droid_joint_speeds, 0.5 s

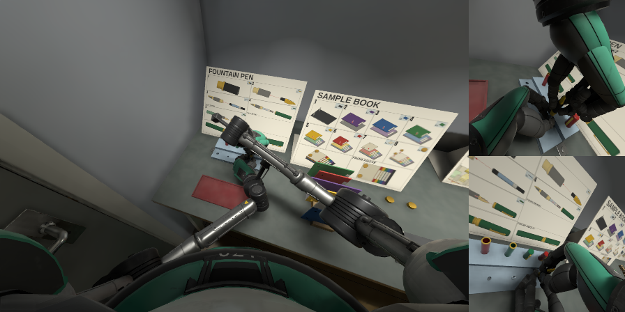R joints 37 11 -53 95 -5 -109 89, 483 -58 90, 1 0 -100, 71 -70 1, 2, tips 16 38 124, 24 54 125, 5 56 125, -10 43 56, -22 41 51. L joints 11 0 -54 86 -58 -70 151, 481 -57 47, 77 -40 -50, -46 -89 1, 3, tips 16 -36 124, 25 -53 126, 7 -56 125, -10 -42 56, -22 -41 51. Torso joints 323. Base. Head 1 50. Camera 99 2 571, 60 1 -80, 2 -100 0

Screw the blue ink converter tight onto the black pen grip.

[-0.01, 0.57, -0.05, 0.42, 0.59, 0.90, -1.07, 1.00, 0.001, 0.006, -0.002, -0.002, -0.005, -0.002, 0.000, -0.002, 0.000, 0.000, 0.000, 0.000, 0.000, 0.000, 0.000, 0.00, 0.00, 0.00, -0.01, 0.00, 0.00, 0.01, 0.87, 0.000, 0.008, 0.001, 0.001, -0.010, 0.000, 0.000, -0.010, 0.000, 0.000, 0.000, 0.000, 0.000, 0.000, 0.000, 0.002, 0.000, 0.000, 0.000, 0.00, 0.00]
